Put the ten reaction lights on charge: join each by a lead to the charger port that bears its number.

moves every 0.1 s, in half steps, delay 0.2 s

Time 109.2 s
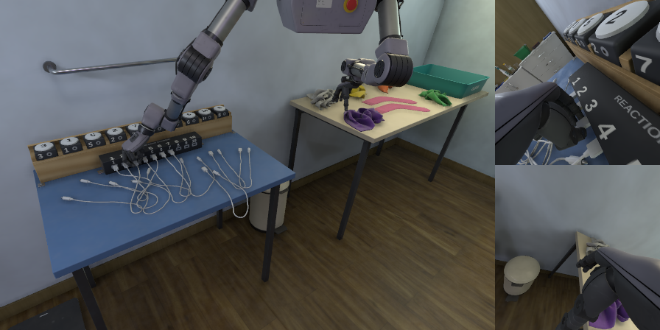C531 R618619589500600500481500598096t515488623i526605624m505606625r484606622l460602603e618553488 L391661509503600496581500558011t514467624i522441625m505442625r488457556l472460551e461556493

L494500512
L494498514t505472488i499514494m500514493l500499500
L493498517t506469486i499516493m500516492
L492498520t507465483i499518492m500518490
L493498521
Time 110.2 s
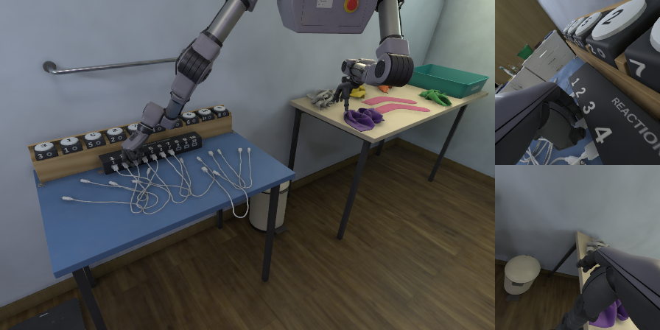C531 R618619589500600500481500598096t515488623i526605624m505606625r484606622l460602603e618553488 L391661510504600495581500559010t513467623i521441625m505441625r488457556l472460551e461557495

hold
hold
L494496525504500503500
L496496524504496503500t509466483
L497498521503494501500
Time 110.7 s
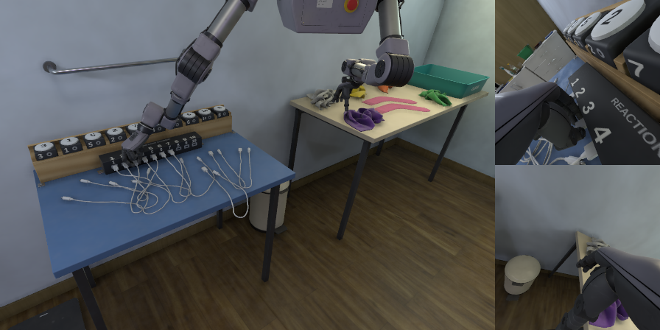C531 R618619589500600500481500598096t515488623i526605624m505606625r484606622l460602603e618553488 L391660510503600495581501559010t513466623i522441625m505441625r488457556l472460551e461557495

L496500520504496500500
L495500522
L493498523
hold
hold
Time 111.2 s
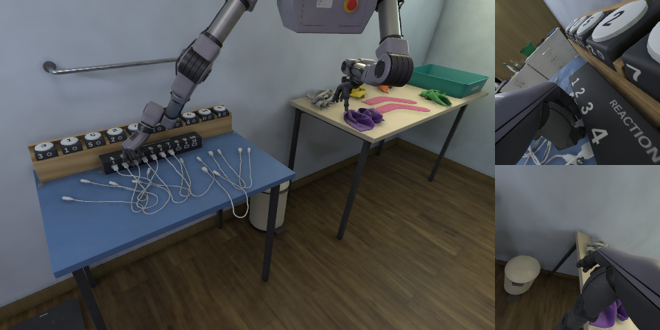C531 R618619589500600500481500598096t515488623i526605624m505606625r484606622l460602603e618553488 L391661511503600495578500562010t514466623i522441625m505440625r488457556l472460551e461558496

L496498515t504482494i499510497m500510496
L498498510t501500500i500501500m500501500
L499500503t500501500i500499500m500499500
L501500497
L503500496t500500499i500500499m500500499
L503494496t500501500i500499500m500500499
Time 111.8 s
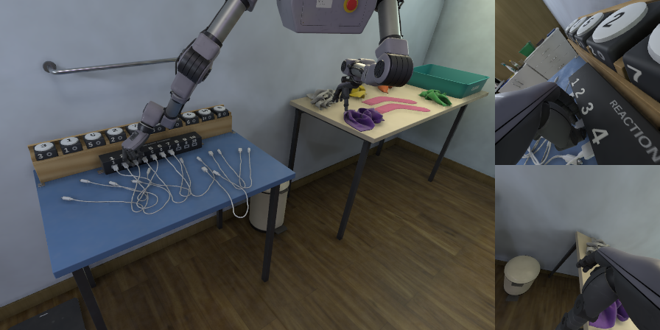C531 R618619589500600500482500598096t515488623i526605624m505606625r484606622l460602603e618553488 L391660511503600496579500562015t514468624i522439625m505438626r488457556l472460551e461557495

L511472490t500504500i500496500m500497500
L525450488m500496500
L556452486t500502500r500501502l500501501
L586468494t501501501r500501505l500501504
L604486499502502499500r500503506l500501504
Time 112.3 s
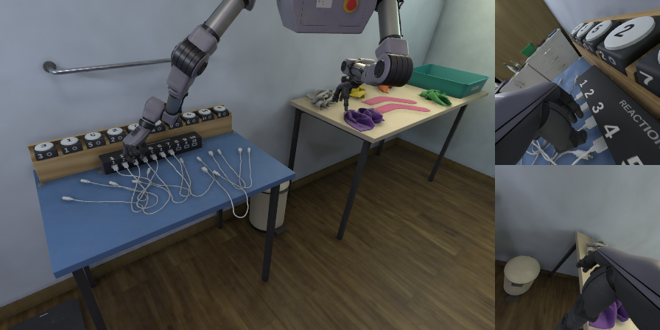C531 R617619589500600500481500598096t515488623i526605624m505606625r484606622l460602603e618553488 L397652508502600497579500562022t514472623i522435625m505435625r488458556l472460551e458547484

L608496503r500502506l500501505
L608504503503502501500r500501505l500501504
L609504505r500500504l500501504
L607504506l500501503
L606504504502502499500
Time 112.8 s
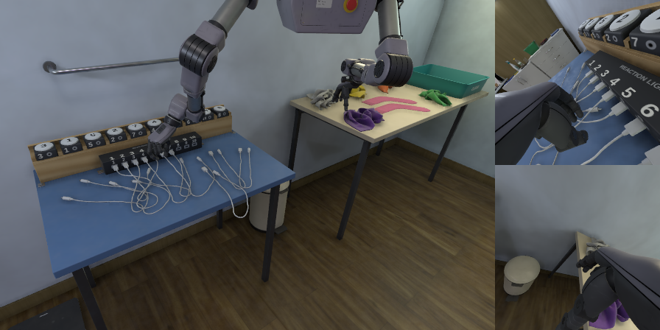C531 R618619589500600500482500598096t515488623i526605624m505606625r484606622l460602603e618553488 L424651509501600498580500561023t515472624i522434625m505434625r489460565l473462558e471546472

L606504504503502501500
L606506504503502501500
L603514506
L593526504501502502500
L569536504
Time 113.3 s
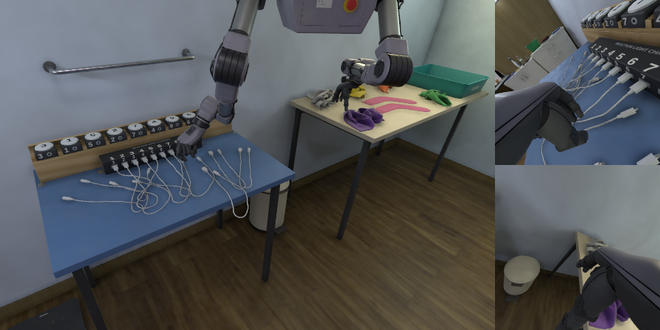C531 R618619589500600500482500598096t515488623i526605624m505606625r484606622l460602603e618553488 L454653510501600499581500559023t515472624i522434625m505434625r489460566l473462560e497552468

L544540503502502499500
L518526500
hold
hold
hold
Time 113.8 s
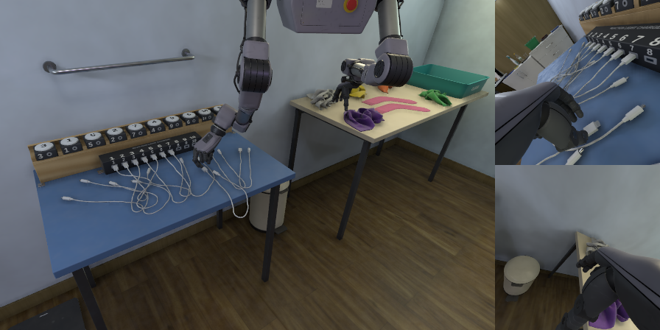C531 R618619589500600500482500598096t515488623i526605624m505606625r484606622l460602603e618553488 L462659511500600500581500558023t515472624i522434625m505434625r489460566l473462560e508557471

L497516499t500498500i500501500m500502500
L495530498t501496499
L496534500500502500500t500499500m500501500
L498530501
L503518501
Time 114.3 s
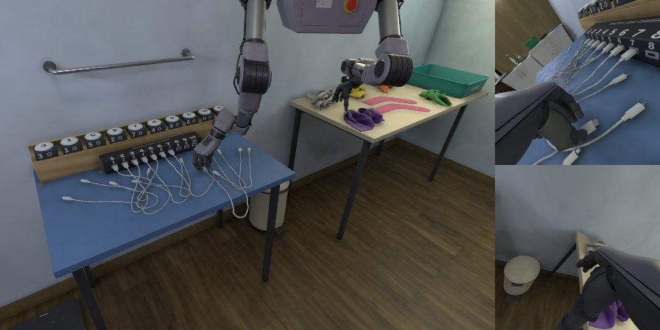C531 R618619589500600500481500598096t515488623i526605624m505606625r484606622l460602603e618553488 L461664511500600500582500558019t515470624i522435625m505436625r489460566l473462560e508559473

L503508501
L503504501
Lt501500500
Lt500497500i500503500m500503500
Lt500496500i500504500m500505500
Li500505500
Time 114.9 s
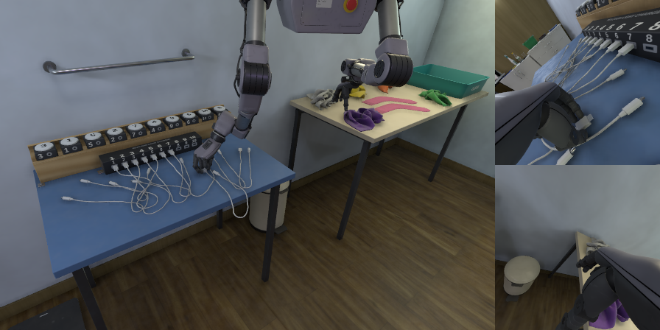C531 R618619589500600500482500598096t515488623i526605624m505606625r484606622l460602603e618553488 L462666511500600500582500557020t515470624i522435625m505436625r489460566l473462560e508560475

L501506502500500500500t501495500i500505500m500505500
L500506500t501499500i500505500m500501500
Lt502491498i500503499m500503499
Lt503476491i499510496m500510495r500499498l500500498
Lt505463483i499516493m500516492r500500497
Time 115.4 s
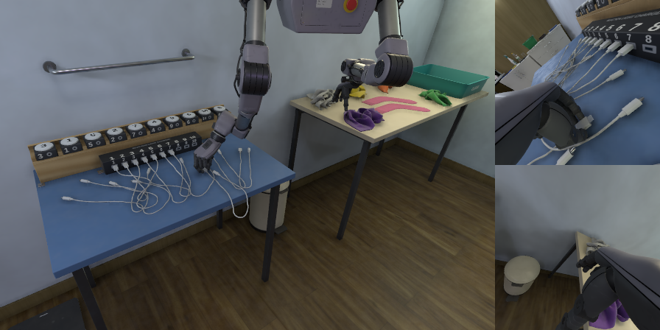C531 R618619589500600500481500598096t515488623i526605624m505606625r484606622l460602603e618553488 L462666511500600500582500557014t514469625i522440626m505441625r489460566l473462560e508560475

Lt506461481i499517493m500517491l500500497
Li499518492m500518490r500500497
Lr500500497l500500498
Ll500500498
Lr500500497l500500498
hold
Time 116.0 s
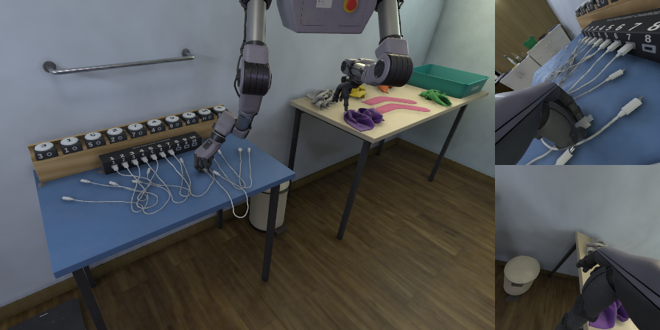C531 R618619589500600500481500598096t515488623i526605624m505606625r484606622l460602603e618553488 L462666511500600500582500557010t514467624i522441625m505441625r489460561l473462556e508560475

Lr500499497l500499498
hold
L499492503
L496472506r500499499l500499498
L482464527
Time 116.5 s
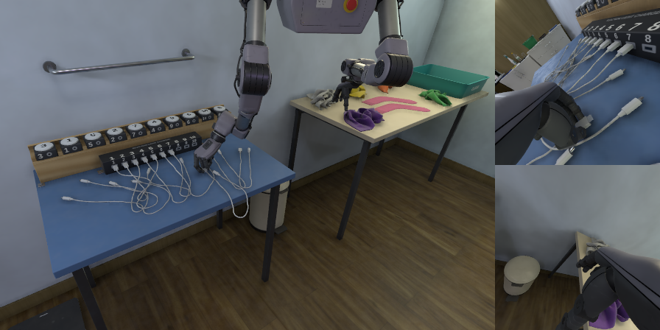C531 R618619589500600500481500598096t515488623i526605624m505606625r484606622l460602603e618553488 L462666511500600500582500557011t514467624i522441625m505441625r488459557l473461553e508560475

L464470555499500503500
L452484579
L448496585497498504500
L447502583
L448502581497498504500
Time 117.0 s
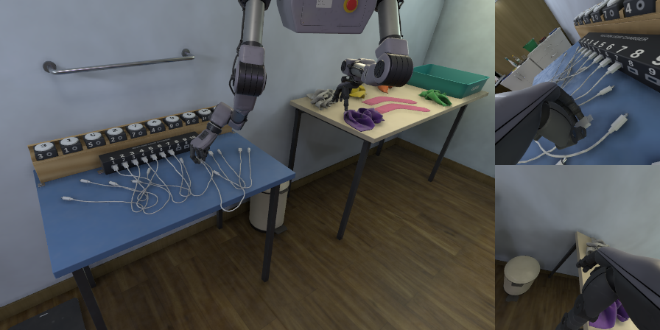C531 R618619589500600500481500598096t515488623i526605624m505606625r484606622l460602603e618553488 L454660523499600500582501558011t514467624i522441625m505441625r488458556l472461551e502564481

L452500570
L460500555
L475500535
hold
L499500503
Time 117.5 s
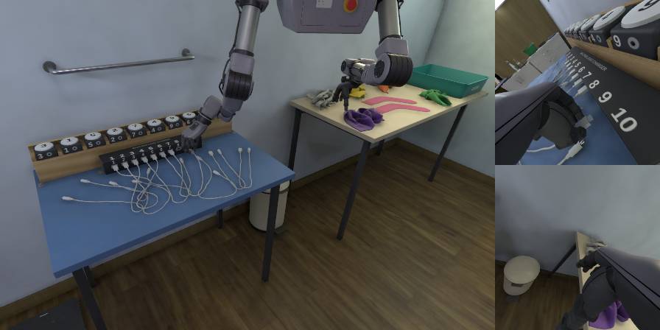C531 R618619589500600500482500598096t515488623i526605624m505606625r484606622l460602603e618553488 L442660541497600498581504559011t514467624i522441625m505441625r488458556l472461551e494571494

hold
hold
hold
L498500505500502500500
L498500510500504500500
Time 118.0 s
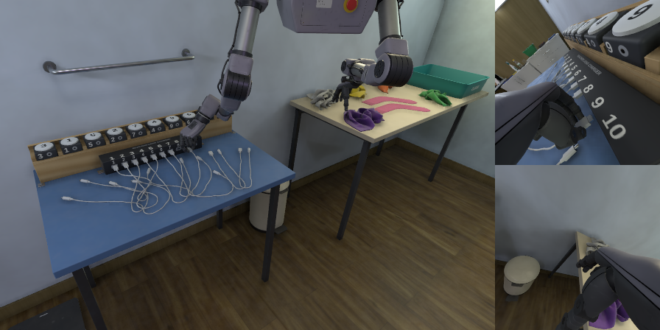C531 R618619589500600500481500598096t515488623i526605624m505606625r484606622l460602603e618553488 L441660542497600498581504559011t514467624i522441625m505441625r488458556l472461551e494571494

L495500513
L494500512
L494500510
L494500510
L494500512
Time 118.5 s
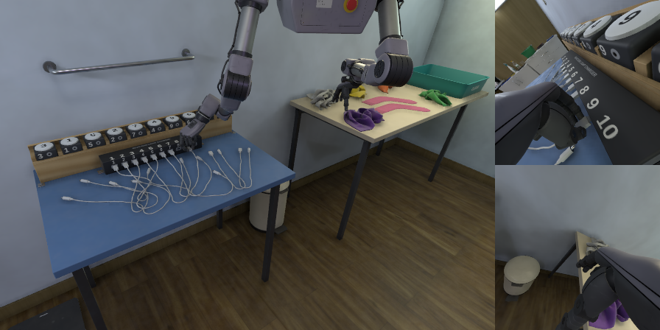C531 R618619589500600500481500598096t515488623i526605624m505606625r484606622l460602603e618553488 L441660544497600498582504557011t514467624i522441625m505441625r488458556l472461551e494572496

L494498514
L494498514
L493498517
L492498520501502502500
L492498520
